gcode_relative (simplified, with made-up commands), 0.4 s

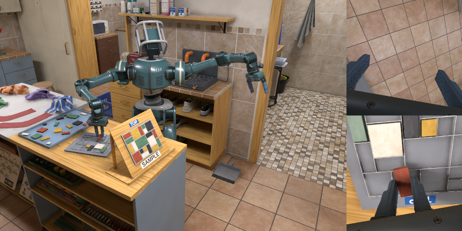R 518 -284 922, -1 0 -100, -7 -100 0, 23. L 417 694 1183, 13 34 -93, 85 45 28, 110. Base. Camera 1945 214 1756, -90 -2 -44, -3 100 0

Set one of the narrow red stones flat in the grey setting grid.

T1 G91 G1 X39.0 Y43.9 Z-8.7 A-0.1 B-0.2 C-6.3 S17.7
